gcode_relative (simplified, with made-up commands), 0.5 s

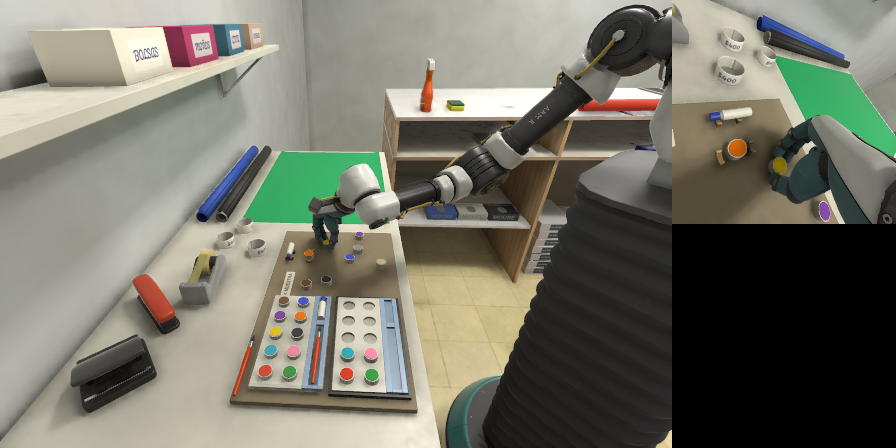R 410 -557 879, 1 0 -100, 0 -100 0, 20, tips 15 27 124, 24 61 126, 7 62 125, -10 40 66, -21 40 59. Base. Camera 820 43 1374, -50 -69 -52, -80 60 -1

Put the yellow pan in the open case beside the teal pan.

G91 G1 X12.3 Y23.4 Z29.4 A0.0 B0.5 C0.0 S3.2
M100 (thumb) 0.9 8.6 -2.0
M100 (index) -1.0 -3.1 -1.0
M100 (middle) 0.3 -4.6 -1.6
M100 (ring) 0.1 -0.3 -5.1
M100 (little) 0.5 0.1 -4.3
